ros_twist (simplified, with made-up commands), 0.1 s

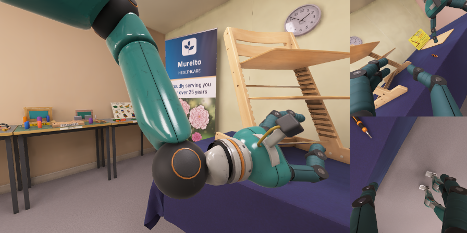R 479 -302 181, 0 0 -100, -95 -33 0, 126, tips 0 -75 146, 12 74 147, -12 74 147. L 505 -42 225, 69 -72 4, -49 -51 -71, 38, tips 0 6 144, 12 -51 147, -12 -48 147. Base. Head 29 5. Camera 184 45 298, 87 49 -9, 49 -87 0

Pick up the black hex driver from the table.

right_twist: {linear: {x: 0.000, y: 0.000, z: 0.000}, angular: {x: 0.00, y: 0.00, z: 0.00}}
right_gripper: {position: 0.126}
right_thumb: {thumb_x: 0.000, thumb_y: 0.000, thumb_z: 0.000}
right_index: {index_x: 0.000, index_y: 0.000, index_z: 0.000}
right_middle: {middle_x: 0.000, middle_y: 0.000, middle_z: 0.000}
left_twist: {linear: {x: 0.000, y: 0.000, z: 0.000}, angular: {x: 0.00, y: 0.00, z: 0.00}}
left_gripper: {position: 0.038}
left_thumb: {thumb_x: 0.000, thumb_y: 0.000, thumb_z: 0.000}
left_index: {index_x: 0.000, index_y: 0.000, index_z: 0.000}
left_middle: {middle_x: 0.000, middle_y: 0.000, middle_z: 0.000}
cmd_vel: {linear: {x: -0.017, y: -0.177}, angular: {z: 0.24}}
head: {pan: 0.00, tilt: 0.00}
